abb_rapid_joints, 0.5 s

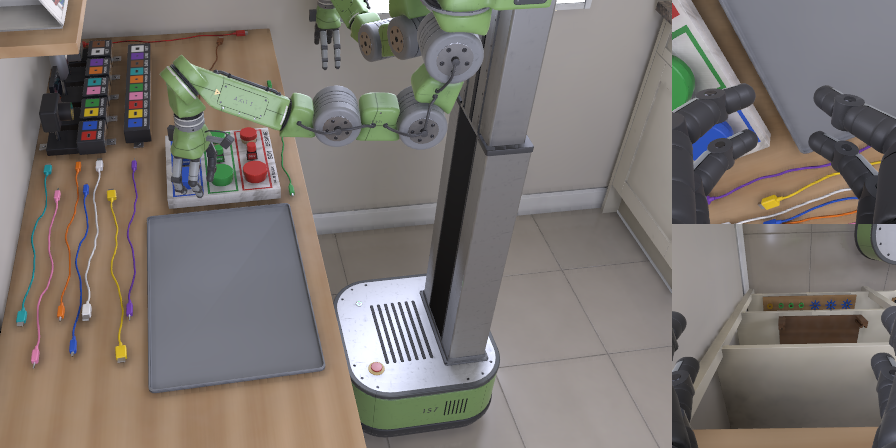R joints 73 -32 80 61 126 140 -37, 188 -543 16, 0 0 -100, 0 100 0, 126, tips 18 -74 147, 18 74 147, -18 74 147, -18 -74 147. L joints -6 14 65 34 62 -150 -48, 587 144 111, 0 0 -100, 43 90 0, 38, tips 18 27 146, 18 -27 146, -18 -27 147, -18 27 146. Torso joints 726. Base. Camera 551 1483 1157, -15 -74 -66, -98 17 3
T_ROB_R: MoveAbsJ [72.9,-31.7,79.6,61.1,125.8,140.3,-37.1], vmax, fine, tool0;
T_ROB_R: g_MoveTo 126.1;
T_ROB_R: Set_thumb [18.4,-73.8,146.7];
T_ROB_R: Set_index [18.4,73.7,146.7];
T_ROB_R: Set_middle [-18.4,73.7,146.7];
T_ROB_R: Set_ring [-18.4,-73.7,146.7];
T_ROB_L: MoveAbsJ [-5.9,14.5,65.4,33.7,62.1,-150.0,-47.7], vmax, fine, tool0;
T_ROB_L: g_MoveTo 38.5;
T_ROB_L: Set_thumb [18.5,27.2,146.4];
T_ROB_L: Set_index [18.4,-27.3,146.3];
T_ROB_L: Set_middle [-18.4,-27.2,146.6];
T_ROB_L: Set_ring [-18.4,27.0,146.4];
Set_torso [725.5];
Set_base [0.0,0.0,0.0];

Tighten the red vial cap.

T_ROB_L: MoveAbsJ [-14.7,3.2,80.1,28.3,59.0,-146.4,-17.9], vmax, fine, tool0;
T_ROB_L: g_MoveTo 43.7;
T_ROB_L: Set_thumb [18.5,29.8,146.4];
T_ROB_L: Set_index [18.4,-30.1,146.3];
T_ROB_L: Set_middle [-18.4,-29.8,146.6];
T_ROB_L: Set_ring [-18.4,29.6,146.4];
Set_base [0.0,0.1,0.0];
